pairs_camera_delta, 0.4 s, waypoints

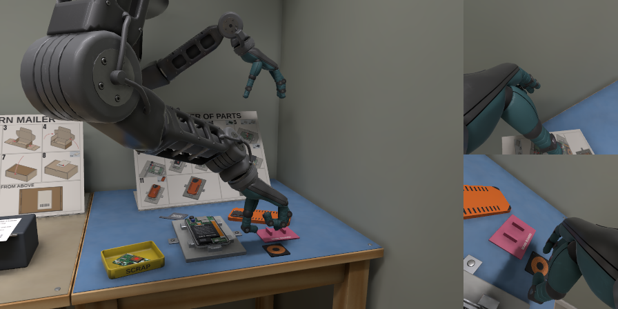R 75 174 806, -1 98 20, 96 -5 29, 23, tips 16 21 106, 16 73 108, 7 43 74, -10 41 66. L 99 -181 1092, -1 98 20, -95 5 -30, 96, tips 15 12 123, 21 -106 124, 4 -106 125, -13 -107 122. Base. Camera 368, 1 -98 -20

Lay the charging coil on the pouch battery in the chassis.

R: position x=+24 y=+25 z=-5 rotation rx=+0.0 ry=+0.1 rz=+0.0 grip=+8 thumb thumb_x=-1 thumb_y=-5 thumb_z=+1 index index_x=-1 index_y=+5 index_z=+0 middle middle_x=+0 middle_y=+0 middle_z=+0 ring ring_x=+0 ring_y=+0 ring_z=+0 | L: position x=+0 y=+0 z=+0
